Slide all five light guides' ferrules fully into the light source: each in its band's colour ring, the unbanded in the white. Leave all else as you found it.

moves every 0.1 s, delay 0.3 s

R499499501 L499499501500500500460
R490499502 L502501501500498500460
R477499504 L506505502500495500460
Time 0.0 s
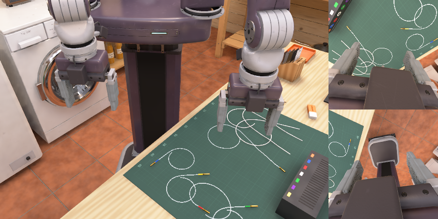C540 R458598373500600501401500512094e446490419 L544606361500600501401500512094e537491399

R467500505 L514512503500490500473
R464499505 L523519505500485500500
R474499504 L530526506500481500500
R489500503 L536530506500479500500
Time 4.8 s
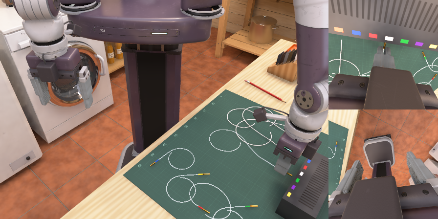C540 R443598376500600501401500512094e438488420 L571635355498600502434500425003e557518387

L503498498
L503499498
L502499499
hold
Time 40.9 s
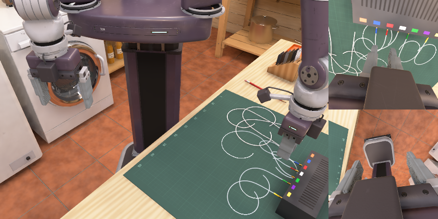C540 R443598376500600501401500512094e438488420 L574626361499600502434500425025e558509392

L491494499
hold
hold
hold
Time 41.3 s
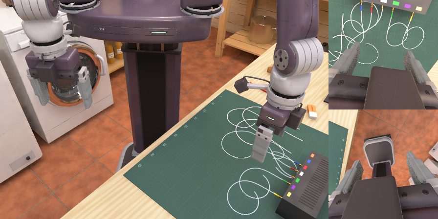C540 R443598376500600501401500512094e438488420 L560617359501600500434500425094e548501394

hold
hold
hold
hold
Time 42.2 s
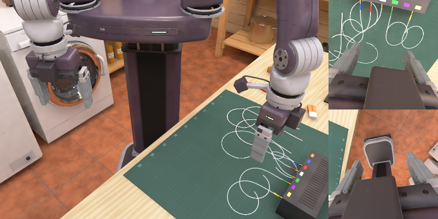C540 R443598376500600501401500512094e438488420 L560617359500600500434500425094e547501394

done
